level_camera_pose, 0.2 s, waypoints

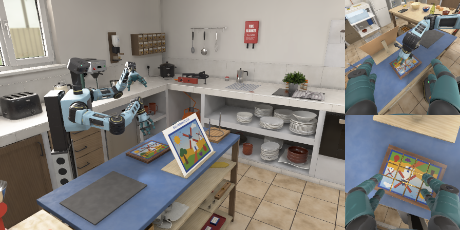R -181 692 1687, 35 93 -9, -29 1 -96, 80, tips 19 -48 131, 19 48 131, -19 48 131, -19 -48 131. L -275 412 1887, 30 57 -76, -95 13 -27, 112, tips 19 66 131, 19 -66 131, -19 -66 131, -19 66 131. Base. Camera 848, -1 32 95, 100 2 0
R455673672535593491471501404080t500500500i500500500m500500500r500500500 L431603722530557424405513473112t500500500i500500500m500500500r500500500 B500500500

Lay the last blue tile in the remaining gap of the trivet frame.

R455670671540591492482500402080 L431603722530557424405514473112
